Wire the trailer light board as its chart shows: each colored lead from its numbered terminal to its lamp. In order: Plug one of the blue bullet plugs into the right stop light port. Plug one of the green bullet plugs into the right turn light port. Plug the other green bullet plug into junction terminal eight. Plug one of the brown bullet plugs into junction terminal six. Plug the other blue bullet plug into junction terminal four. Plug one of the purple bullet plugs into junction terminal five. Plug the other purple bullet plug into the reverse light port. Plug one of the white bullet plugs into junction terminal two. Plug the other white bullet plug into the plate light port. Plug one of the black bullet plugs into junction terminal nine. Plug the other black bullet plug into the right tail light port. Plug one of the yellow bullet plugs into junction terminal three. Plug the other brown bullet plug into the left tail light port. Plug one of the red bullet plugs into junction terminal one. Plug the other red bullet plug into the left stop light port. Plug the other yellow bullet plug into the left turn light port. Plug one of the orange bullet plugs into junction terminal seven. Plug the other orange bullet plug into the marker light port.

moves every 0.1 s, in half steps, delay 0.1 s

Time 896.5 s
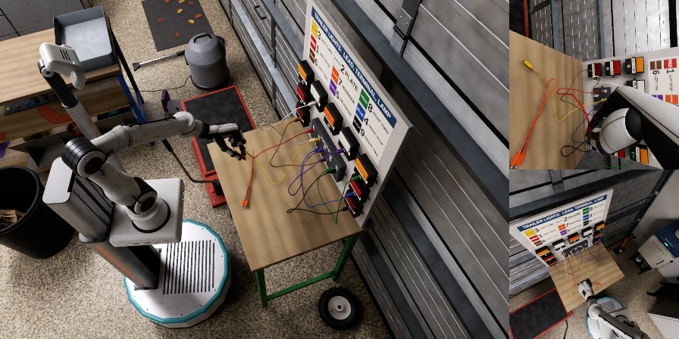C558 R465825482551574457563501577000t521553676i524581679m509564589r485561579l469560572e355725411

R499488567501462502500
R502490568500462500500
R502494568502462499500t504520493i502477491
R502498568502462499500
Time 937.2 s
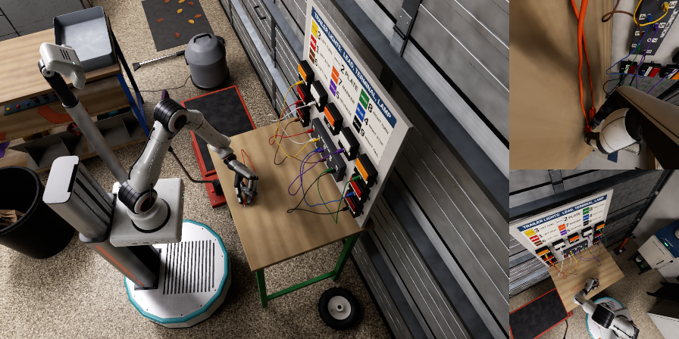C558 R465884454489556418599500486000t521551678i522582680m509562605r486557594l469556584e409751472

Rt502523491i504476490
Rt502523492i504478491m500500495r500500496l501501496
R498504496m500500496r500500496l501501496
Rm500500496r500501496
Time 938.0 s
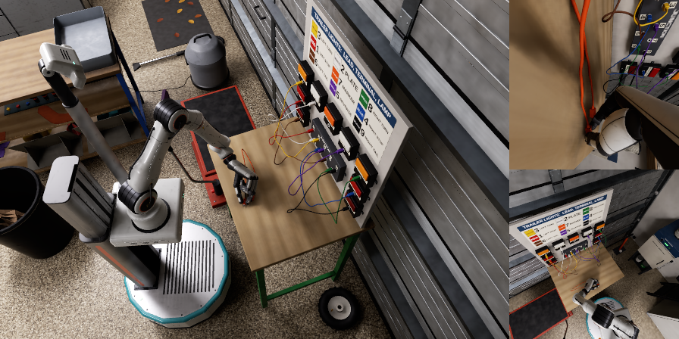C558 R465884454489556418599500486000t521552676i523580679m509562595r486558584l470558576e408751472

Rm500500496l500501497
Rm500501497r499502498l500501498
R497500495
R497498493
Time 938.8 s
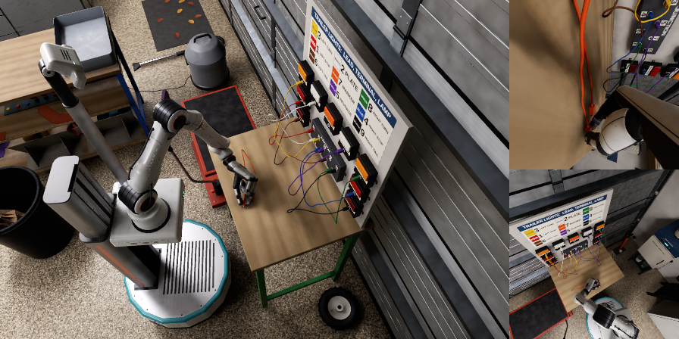C558 R465883451488556418599501486000t521552676i523580679m509564589r486561580l469559572e408750471

R494502483t502510497i502490497
R497502490
hold
Ri501489496
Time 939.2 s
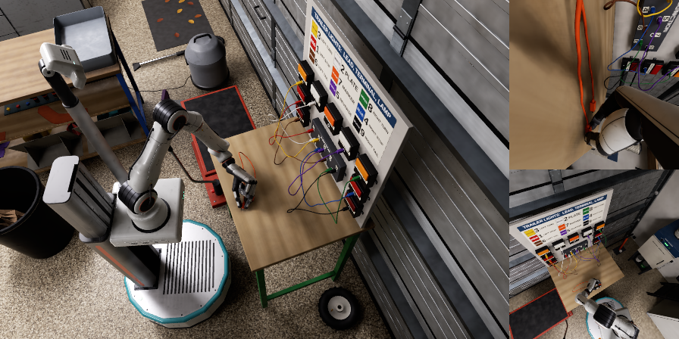C558 R464884448488556418599501486000t522552676i523581679m510564589r486561580l469559572e408749470

hold
hold
hold
Rt501510497i502489497
Rt501505499i501495499
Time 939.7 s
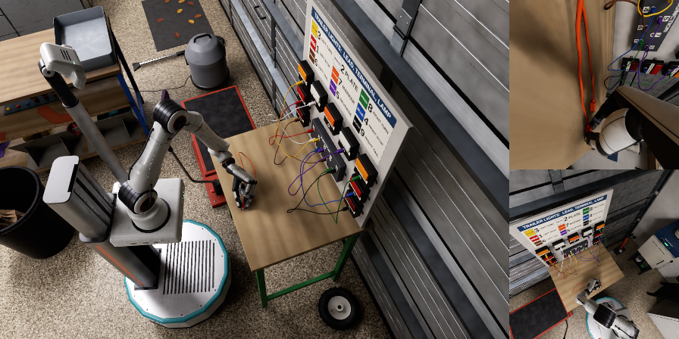C558 R464884448488556418599501486000t522552676i522581679m510564589r486561580l469559572e409749470

R499500498t500499500i500500499
Ri500501500
Rt500498500i500502500
Rt500498500i499502500
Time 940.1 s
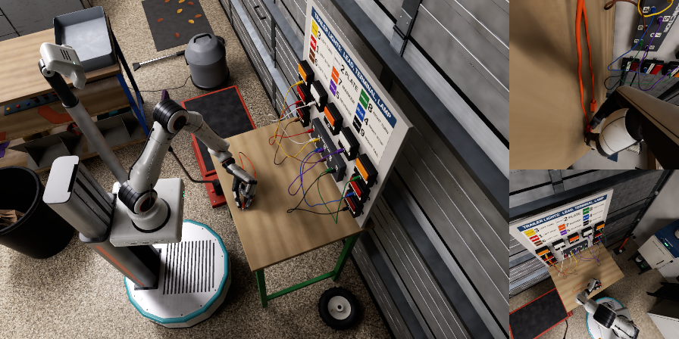C558 R464884448488556418599501486002t522550677i523583679m510564589r486561580l469559572e409749470

Rt500497500i499503500
Rt500495500i499505500m500500503r500500504l500499502
Rt500497500i500504500m500498510r500497508l501497507
Ri500502499m499498507r500498505l501498505
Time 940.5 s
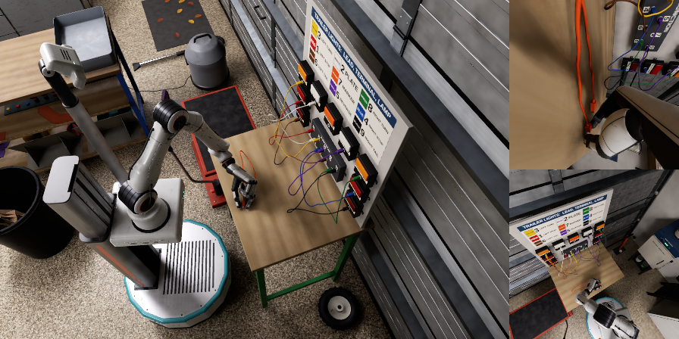C558 R464884448488556418599501486008t521546677i522586679m510564590r486561582l469559573e409749470

Rm499498510r500497508l501498508
Rm499502505r500498506
Rm500502505r500498506l501499506
R498500501m500500503r500500503
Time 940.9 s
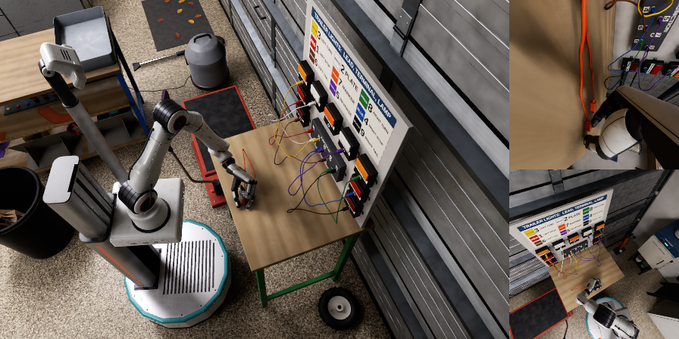C558 R464884448488556418599501486009t521545677i522588678m509563601r486557591l469556582e409749470

R498500505m500500502r500500502
R499500507m500499502
R501500506m500499502
R500500504
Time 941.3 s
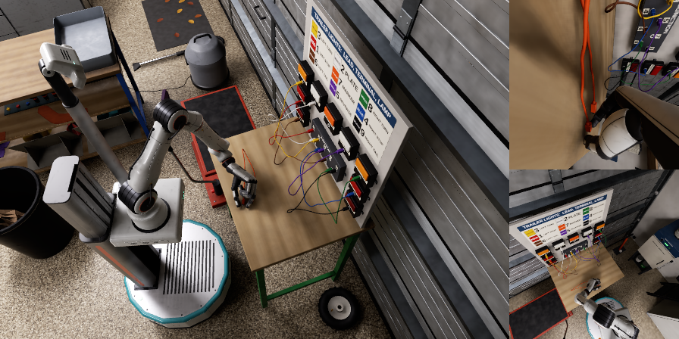C558 R464884450488556418599501486009t521545677i522588678m509563604r486557594l470555585e409750471

hold
hold
R499498498
R501496502i500499500
R501494506
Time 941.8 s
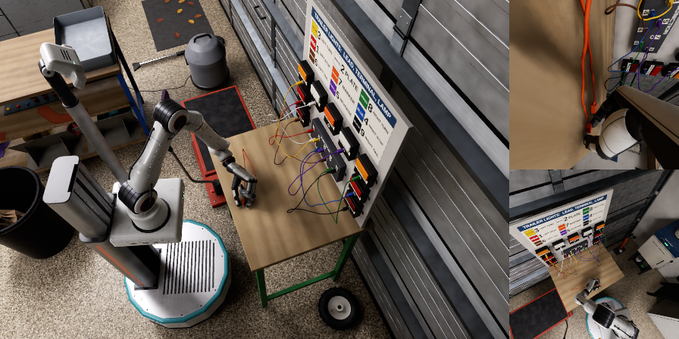C558 R464885450488556418599501486008t521545677i522588678m509562605r486557594l470555585e409750471

R500496509
R499498512
R496500511
R492500506
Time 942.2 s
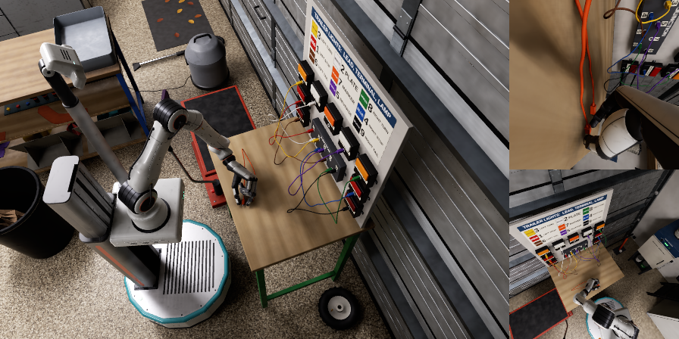C558 R464884453488556418599501486008t521545677i522587678m509562605r486557594l470555585e408750472

R487500502
R485500501
R484502499
R484502499
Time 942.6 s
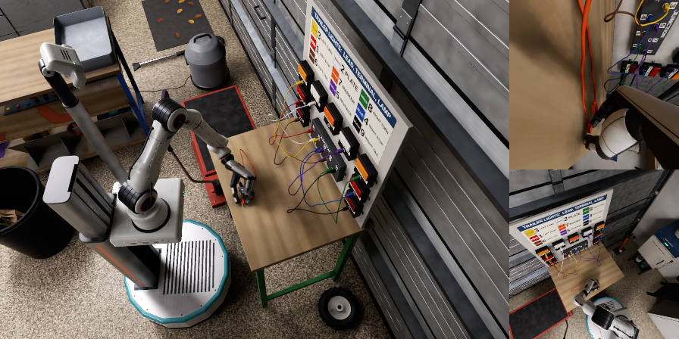C558 R462884454488556418599501486008t521545677i522587678m509562605r486557594l470555585e407750473

R488502499
R493500499
R497500499
R502500499
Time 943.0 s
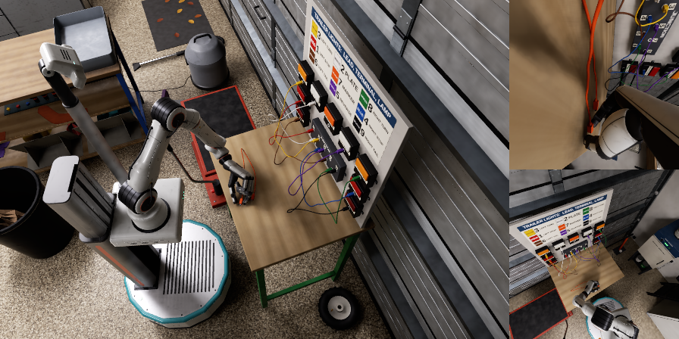C558 R460885454489556418599501487008t521545677i522588678m509562605r486557594l470555585e406750474

R504500498i500499500
hold
hold
hold
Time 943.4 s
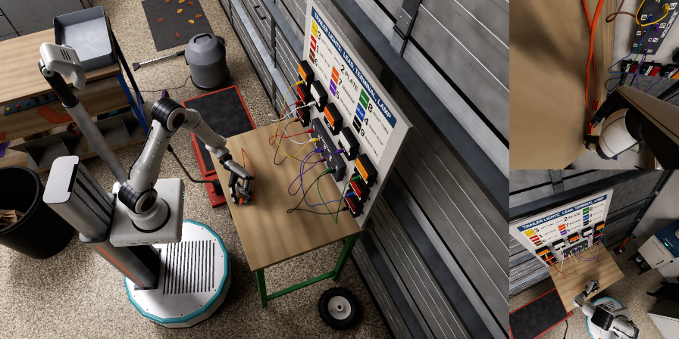C558 R460885454488556418599501486007t521545677i522586678m509562605r486557594l470555585e406750474

R502498499i500501500
R504498498
R504498500
R504498503
R503498507
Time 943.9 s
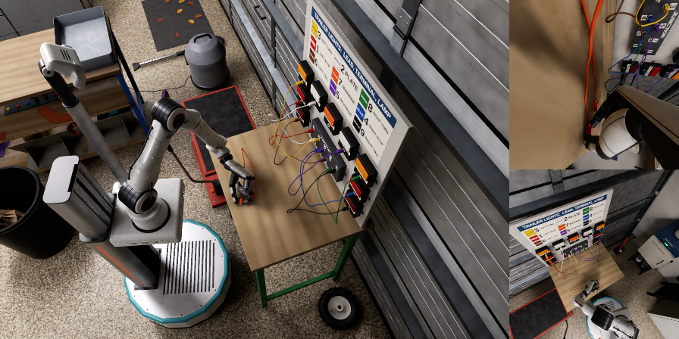C558 R461885454488556418599501486008t521545677i522587678m509562605r486557594l470555585e407750474

R503498510
R502500508
R500502504
hold
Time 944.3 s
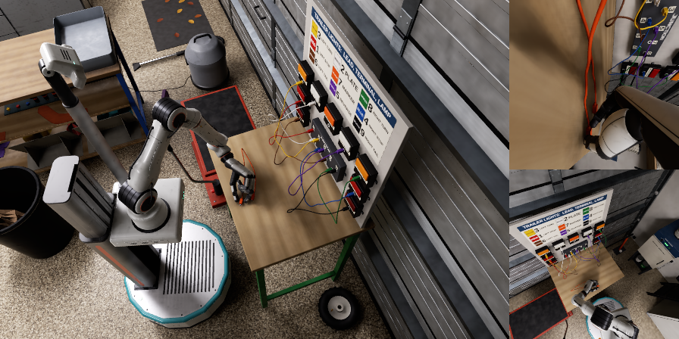C558 R462885456488556418599501486008t521545677i522587678m509562605r486557594l470555585e407751474

hold
hold
Rt500505500i501496500
R500502500
Rt500505500i501495500
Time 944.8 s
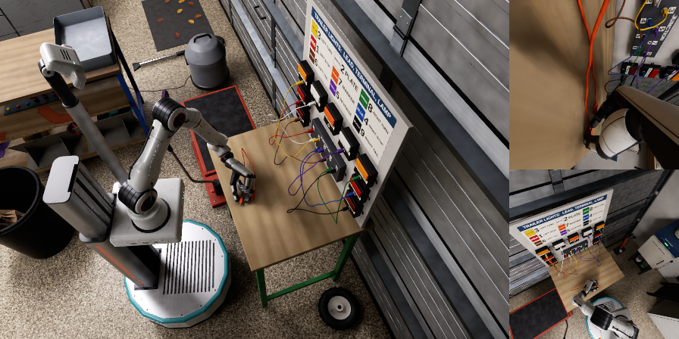C558 R462885457488556418599501486005t521547677i522586678m509562605r486557594l470555585e407751475

R497502499t500505500i501494500
Rt500505500i501493500
Rt500505500i501492499
Rt500501499i501494498
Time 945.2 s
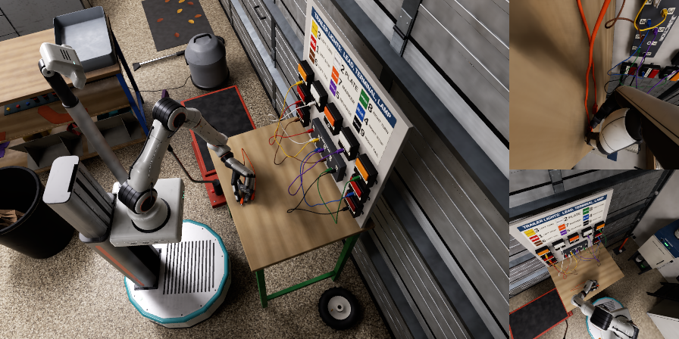C558 R462885457489556418599500486000t521553677i522585680m509562605r486557594l470555585e407751475

Rt501508497i502487496m500500498r500500498l500500498
Rt502516494i504479493m500499495r500500496l500500496
Rt502521493i504475491r500500496l501500496
Rt502520493m500500495r500500496l501501496
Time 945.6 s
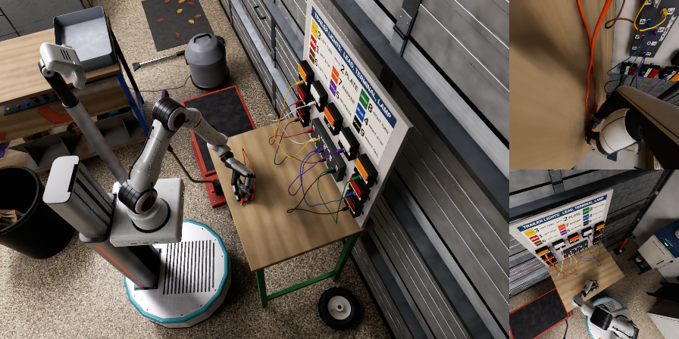C558 R462885457489556418599500487000t522554676i522583679m509561602r486557591l470555582e407752475

Rm500500495r500500496l501501496
Rr500500496
Rm500500496r500501496l501501497
Ri504475491m500500496r500501496l500501497
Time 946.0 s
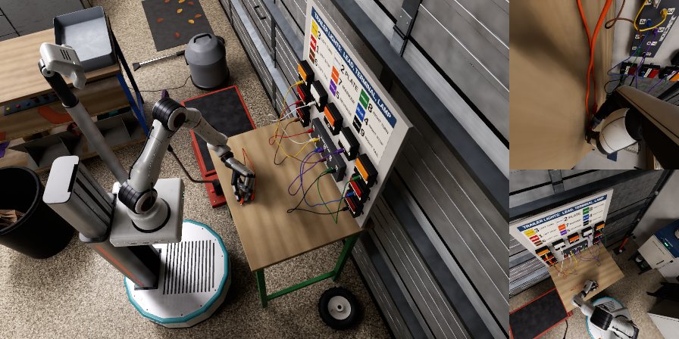C558 R462885457489556418599500487000t522555676i522583679m509562597r486557586l470556578e407751475

hold
Rm500500496r499501496l500501497
hold
R498500496m500501497r499502498l500501498
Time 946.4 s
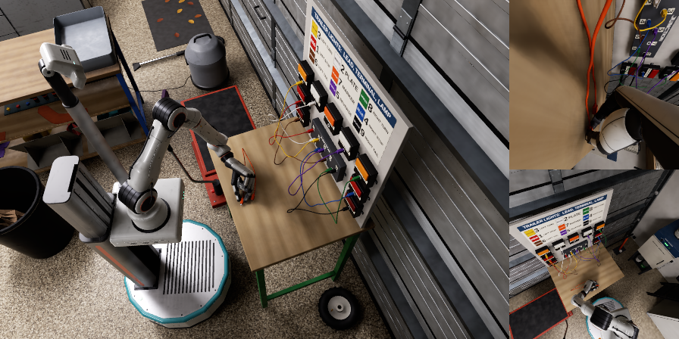C558 R462885457489556418599500487000t522555676i522583679m509562592r486558582l470558574e407751475

R499482498
R503458501m500502498r500502499l500501499
R508434503t501514496i503482494m500501498r500502498
R511418504502500499500t501508497i502488496m500501498
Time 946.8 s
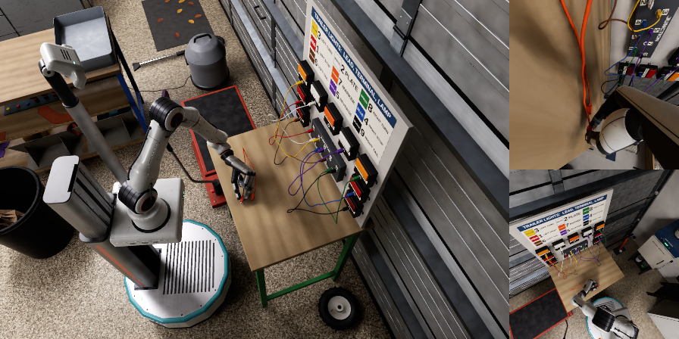C558 R463879457488556418599501487000t522554676i522582679m509564590r486560580l469559573e405749473

R518406505505496497500t501511496i502486495
R520402506512492497500t502514495i503484494
R521416507516484501500t502517495i503483494
R520436506516474506500t502519494i503481493
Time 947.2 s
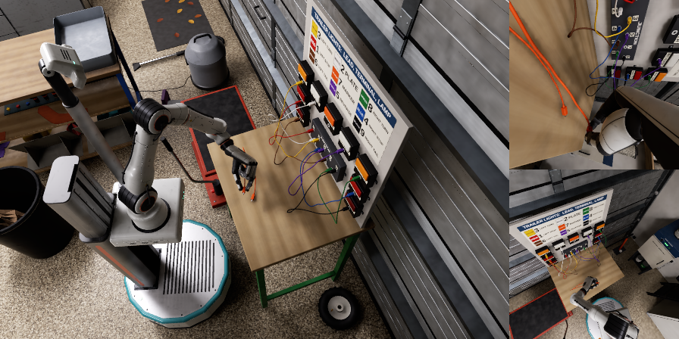C558 R467859459493562422600500492000t521553676i523581679m509564589r486561579l469559572e396737460

R518452505515468508500t502521493i503479493
R515458504515466508500t503522492i504478492
R515460504514466506500
R518460505513466505500
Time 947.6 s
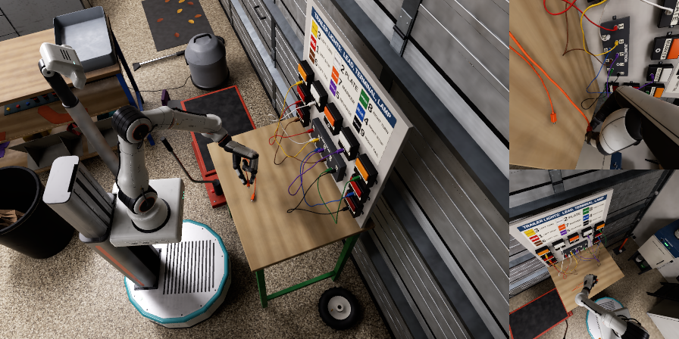C558 R472849461507570429599506516000t522553676i523581679m509564588r486561579l469559572e385728444

R520462506512466503500
R523462507512466501500
R526462508509464500500
R526462508509464500500
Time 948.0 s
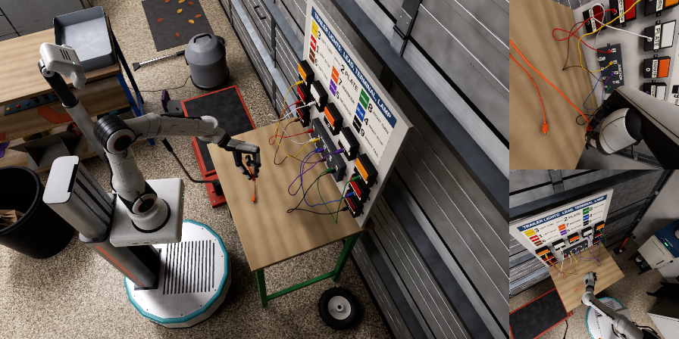C558 R478841464523576439591506542000t522554676i524582679m509564588r486561579l469559572e374724432

R528464507508464498500
R529464506507464497500
R532466507506464495500
R535468508504464494500
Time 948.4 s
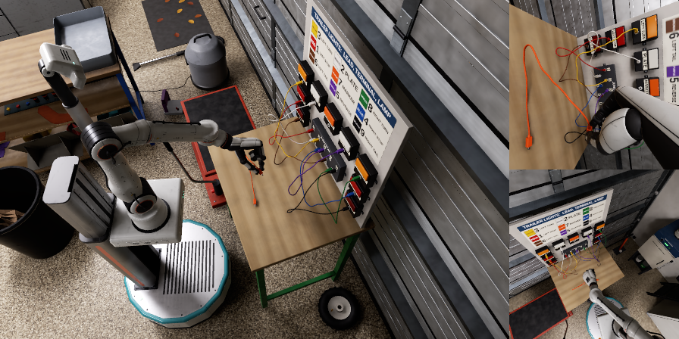C558 R485833466539578451576503565000t522554676i524582679m509564588r486561579l469559572e366723425

R537470507501462493500
R540472505501464493500
R543474506501464493500
R546478507501464493500
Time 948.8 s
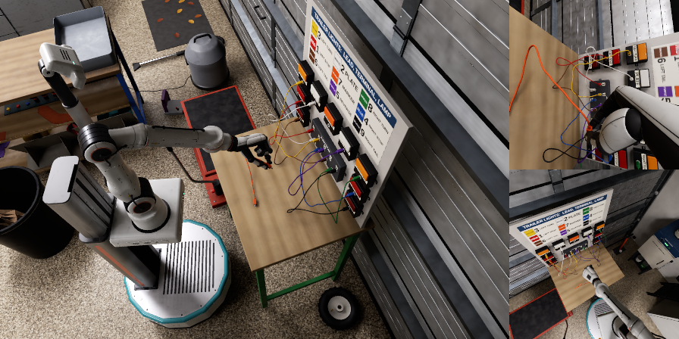C558 R494827469555575464555500583000t522554676i524582679m509564588r486561579l469559572e363723423

R548482503498464492500
R549486501498464492500
R548492499498464492500t504521493
R552496497499464489500
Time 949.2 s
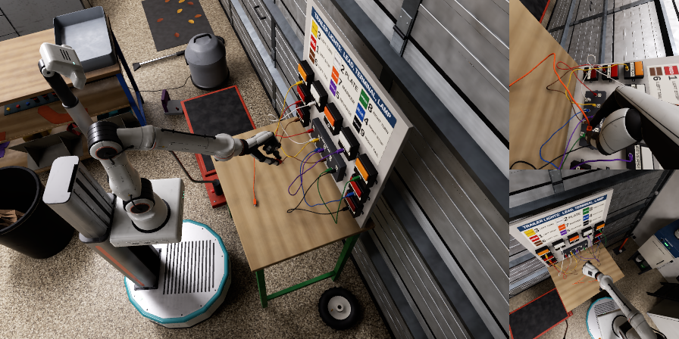C558 R506824471567571479530499595000t522554676i524582679m509564588r486561579l469559572e369723425

R552502497499464489500
R551508495499464489500
R548512494499466489500
R548512494501466488500
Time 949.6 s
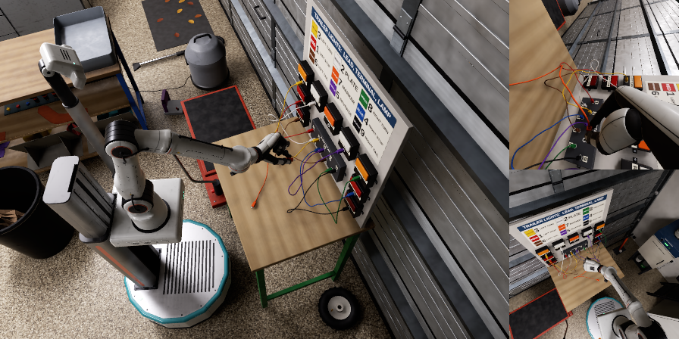C558 R517825472575566498503499600000t522554676i524582679m509564588r486561579l469559572e381725427

R547514497501464488500
R547520497503466488500
R557528499502468486500
R565538502503472488500
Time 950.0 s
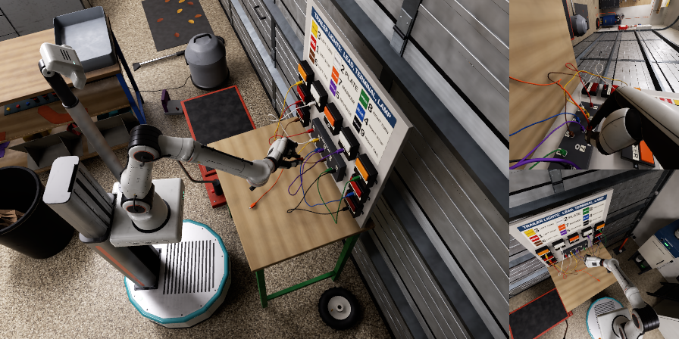C558 R528829473579558519477500597000t522554676i524582679m509564588r486561579l469559572e399730426

R565546506501482493500
R561548511501494497500
R553540512
R546530513t501521493i503476491
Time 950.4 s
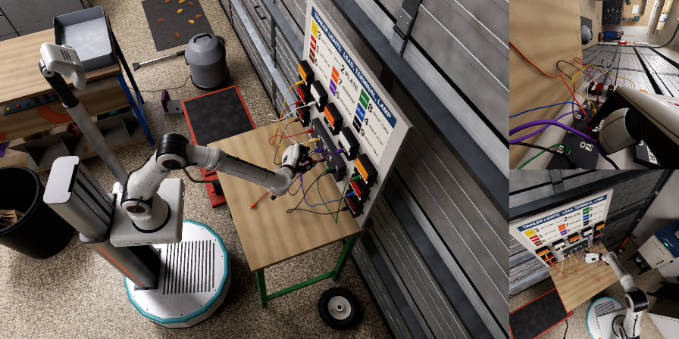C558 R543839475578555528466500594000t522554676i524582679m509564588r486561579l469559572e418740425

R539520512
R529514510
R516506506
R503498501
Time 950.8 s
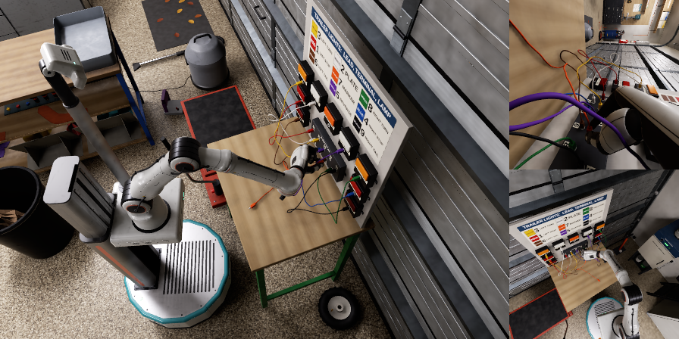C558 R551844477579555528466500594000t521553676i523581679m509564588r486561579l469559572e427747426

Rt502518494i504479493
Rt501512496i502486495
Rt501510497i502488496
hold
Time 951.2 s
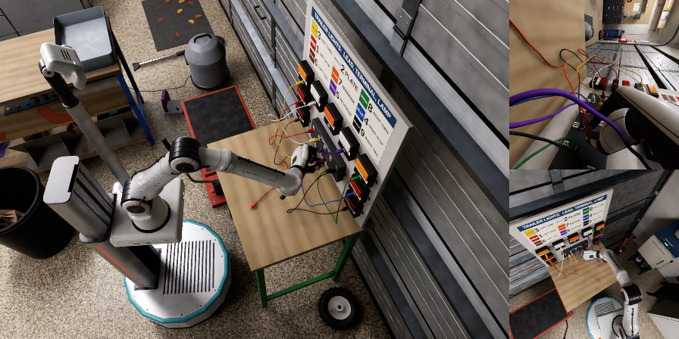C558 R551844478579555528467500594000t521553677i523581679m509564588r486561579l469559572e427748426

R500498500
R505496502
R511494504
R512492503
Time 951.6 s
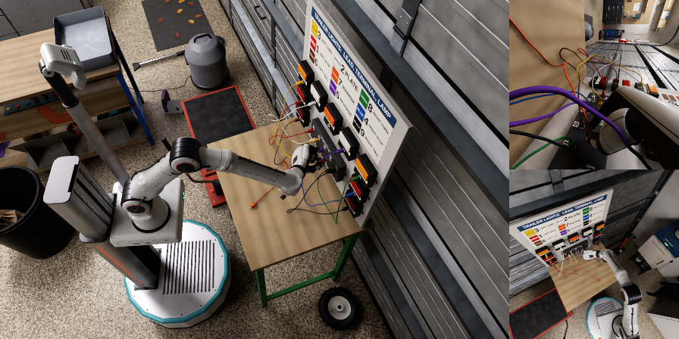C558 R552843478579555528467500594000t521553677i523582679m509564588r486561579l469559572e427748426

R512494503501498502500
R511494504
R507498501500500500500
R504498503
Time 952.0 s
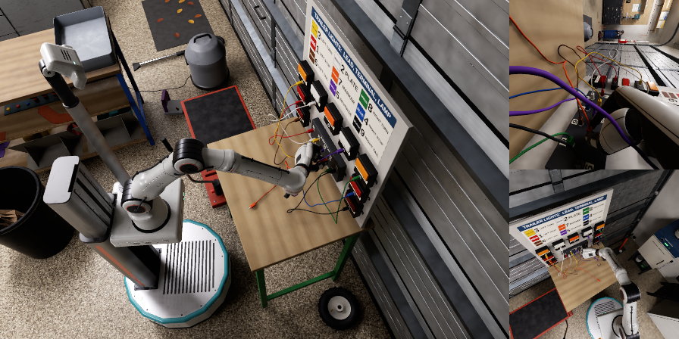C558 R555843479578555529466500594000t521553677i523582679m509564588r486561579l469559572e429750427

R504496503
R504496500
hold
R502498499i501488496
